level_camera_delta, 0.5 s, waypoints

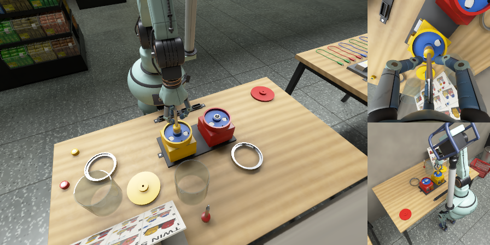R -46 493 457, 0 100 -1, 48 -1 -88, 28, tips 0 -22 146, 19 11 146, -19 11 146. Base. Camera 718, -2 76 65, 100 3 0

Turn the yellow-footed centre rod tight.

R500500500499365501488t500507499i493496498m507496498 B500500500
